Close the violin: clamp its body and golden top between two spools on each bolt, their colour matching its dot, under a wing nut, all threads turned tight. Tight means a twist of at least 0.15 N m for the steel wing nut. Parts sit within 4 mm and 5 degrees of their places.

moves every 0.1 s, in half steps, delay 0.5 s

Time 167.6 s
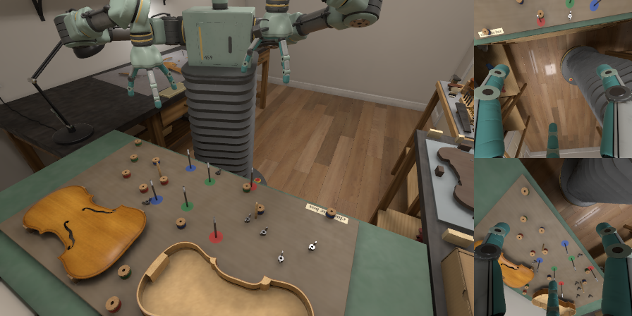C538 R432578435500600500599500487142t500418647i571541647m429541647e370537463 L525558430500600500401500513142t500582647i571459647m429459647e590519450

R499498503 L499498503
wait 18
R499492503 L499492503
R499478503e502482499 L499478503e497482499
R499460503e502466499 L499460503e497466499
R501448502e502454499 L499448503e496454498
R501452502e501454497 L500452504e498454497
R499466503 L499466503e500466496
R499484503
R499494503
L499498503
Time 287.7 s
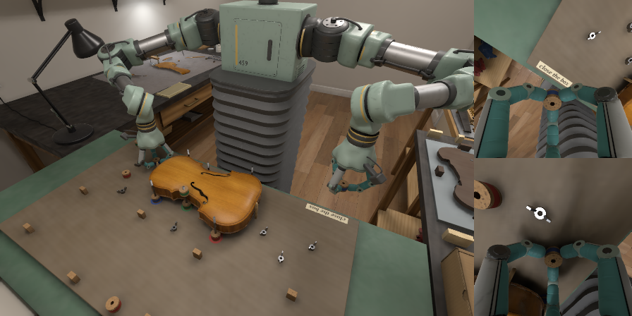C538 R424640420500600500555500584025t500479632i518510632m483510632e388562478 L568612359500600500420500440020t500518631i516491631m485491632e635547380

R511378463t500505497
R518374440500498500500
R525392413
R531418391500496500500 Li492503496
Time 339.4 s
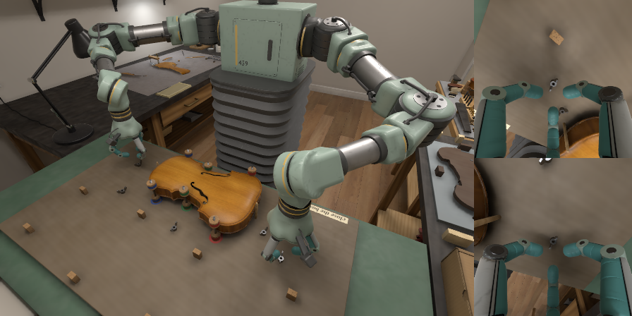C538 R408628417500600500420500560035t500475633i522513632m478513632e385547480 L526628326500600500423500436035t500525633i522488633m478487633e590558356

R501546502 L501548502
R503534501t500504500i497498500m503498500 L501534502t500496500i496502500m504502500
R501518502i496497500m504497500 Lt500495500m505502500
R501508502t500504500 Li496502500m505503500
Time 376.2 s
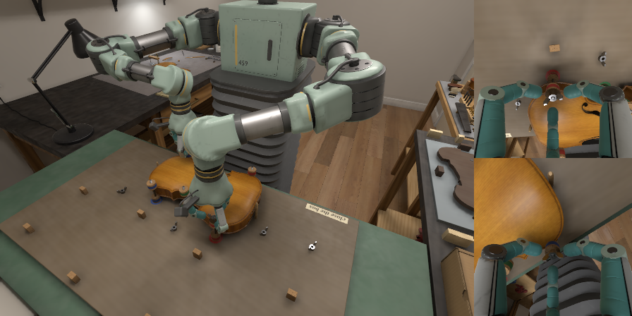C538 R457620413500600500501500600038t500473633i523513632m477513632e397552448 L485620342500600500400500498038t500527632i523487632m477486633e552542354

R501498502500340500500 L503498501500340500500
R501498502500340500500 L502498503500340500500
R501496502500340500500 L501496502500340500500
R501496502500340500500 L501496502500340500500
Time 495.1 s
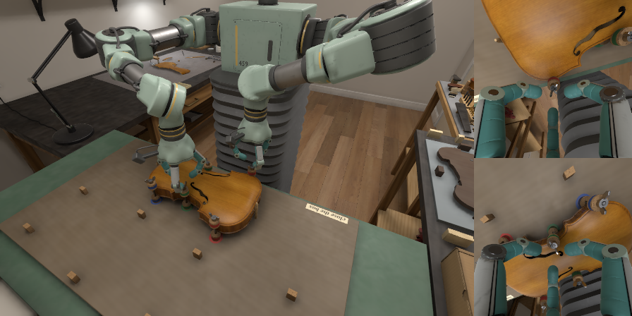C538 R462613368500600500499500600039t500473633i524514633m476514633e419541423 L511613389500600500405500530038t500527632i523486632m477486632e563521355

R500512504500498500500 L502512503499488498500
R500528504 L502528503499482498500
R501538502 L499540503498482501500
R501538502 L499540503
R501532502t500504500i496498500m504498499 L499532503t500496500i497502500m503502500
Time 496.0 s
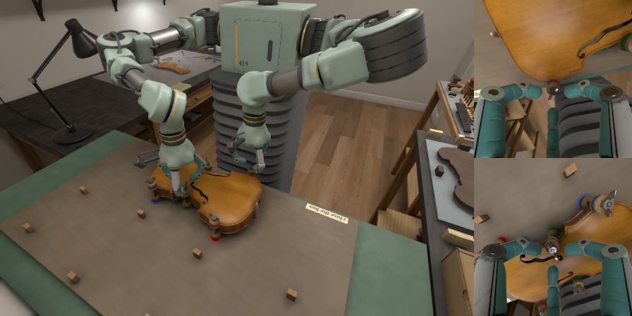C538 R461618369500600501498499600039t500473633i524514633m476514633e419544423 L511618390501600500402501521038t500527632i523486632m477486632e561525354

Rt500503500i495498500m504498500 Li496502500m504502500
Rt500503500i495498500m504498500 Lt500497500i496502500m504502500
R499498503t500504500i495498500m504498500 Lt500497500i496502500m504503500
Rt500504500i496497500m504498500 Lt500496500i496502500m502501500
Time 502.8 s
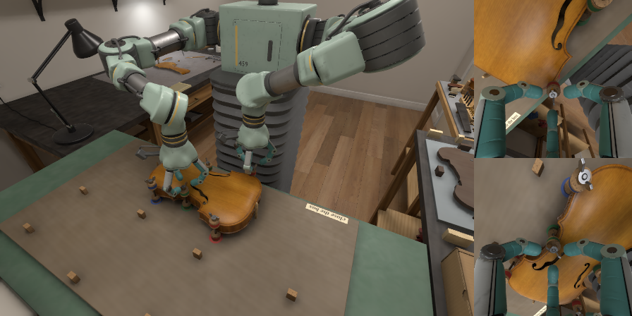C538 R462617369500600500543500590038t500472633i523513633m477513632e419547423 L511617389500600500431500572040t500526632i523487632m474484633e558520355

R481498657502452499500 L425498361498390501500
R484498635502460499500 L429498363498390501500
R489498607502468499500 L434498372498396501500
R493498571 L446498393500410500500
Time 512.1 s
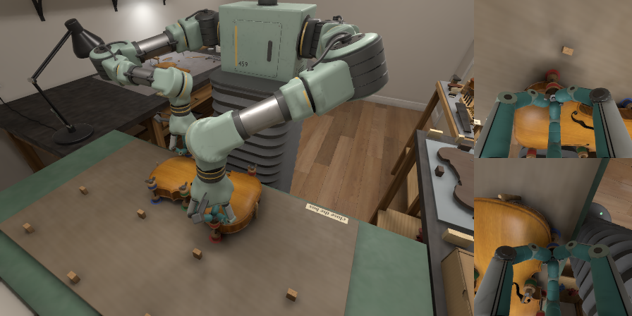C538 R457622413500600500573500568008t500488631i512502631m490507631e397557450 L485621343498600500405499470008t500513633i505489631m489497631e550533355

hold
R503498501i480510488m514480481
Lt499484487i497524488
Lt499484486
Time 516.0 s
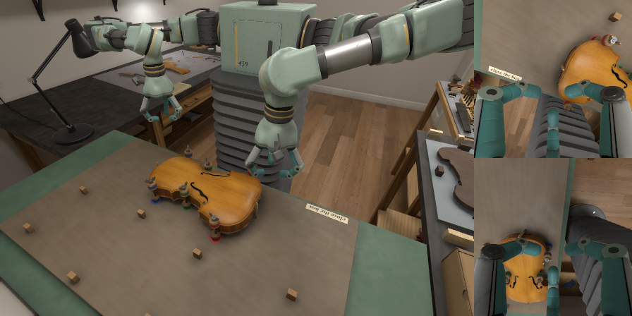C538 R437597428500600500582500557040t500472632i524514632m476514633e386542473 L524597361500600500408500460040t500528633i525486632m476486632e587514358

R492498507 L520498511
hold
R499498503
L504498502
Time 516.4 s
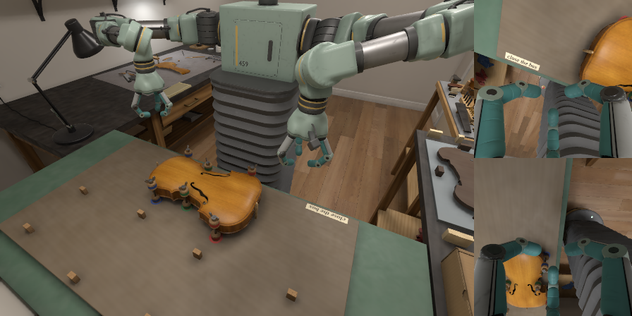C538 R429597435500600500582500557040t500472632i524514632m476514633e384541488 L541597370500600500408500460040t500528633i525486632m476486632e606515364

hold
hold
L501498502
hold
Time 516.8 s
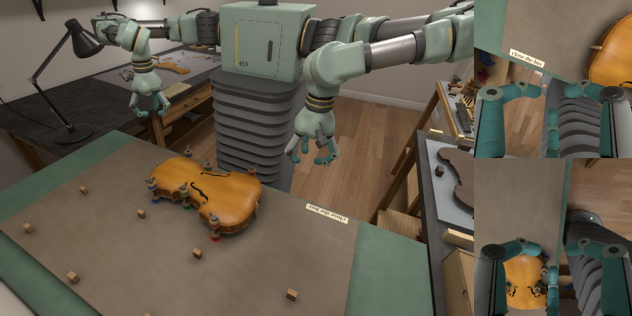C538 R427597436500600500582500557040t500472632i524514632m476514633e383541491 L545597371500600500408500460040t500528633i525486632m476486632e612518365

hold
hold
hold
L498502501
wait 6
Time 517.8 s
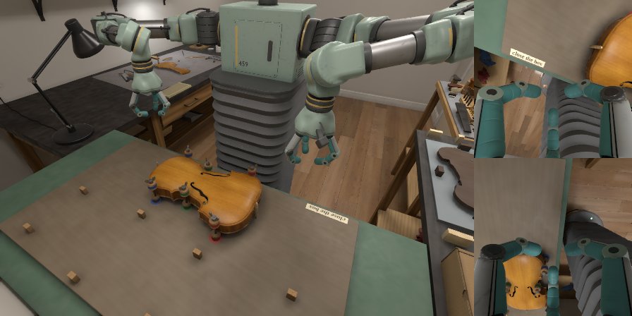C538 R427597436500600500582500557040t500472632i524514632m476514633e383541491 L545597371500600500408500460040t500528633i525486632m476486632e612518365

hold
hold
hold
hold
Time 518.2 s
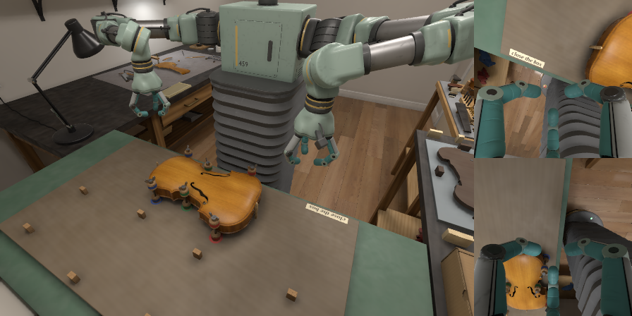C538 R427597436500600500582500557040t500472632i524514632m476514633e383541491 L544598371500600500408500460040t500528633i525486632m476486632e612518365

hold
hold
hold
hold
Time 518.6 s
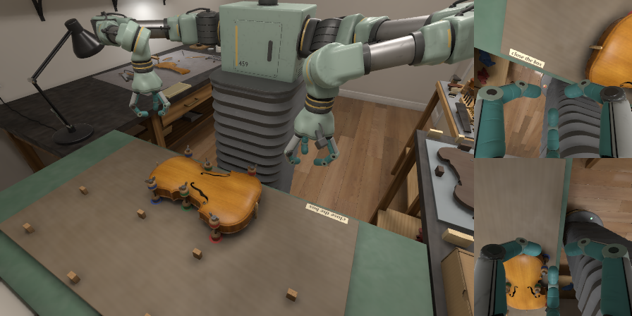C538 R427597436500600500582500557040t500472632i524514632m476514633e383541491 L544598371500600500408500460040t500528633i525486632m476486632e612518365

hold
hold
hold
hold
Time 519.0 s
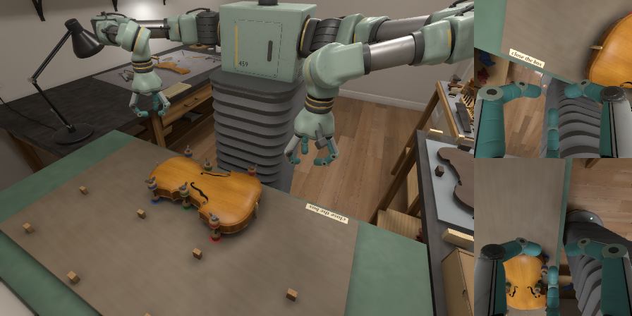C538 R427597436500600500582500557040t500472632i524514632m476514633e383541491 L544598371500600500408500460040t500528633i525486632m476486632e612518365

done
